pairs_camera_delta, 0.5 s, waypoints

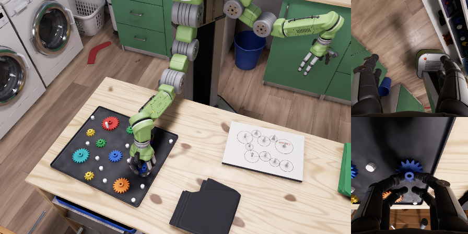R -139 221 1259, -6 79 61, 93 27 -26, 16, tips 18 -16 146, 18 16 146, -18 12 145, -18 -12 145. L 696 -258 1518, 4 62 78, -85 43 -30, 126, tips 18 74 147, 18 -74 147, -18 -74 147, -18 74 147. Base. Camera 1148, -4 -62 -78

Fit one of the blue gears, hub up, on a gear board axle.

R: position x=+6 y=-30 z=-38 rotation rx=-0.2 ry=-0.1 rz=-0.6 grip=-14 thumb thumb_x=+0 thumb_y=+3 thumb_z=-1 index index_x=+0 index_y=-4 index_z=-1 middle middle_x=+0 middle_y=+0 middle_z=+0 ring ring_x=+0 ring_y=+0 ring_z=+0 | L: position x=+0 y=+0 z=+0 rotation rx=-0.1 ry=+0.0 rz=+0.0 | base forward=+0 left=+0 turn_left=+0.1
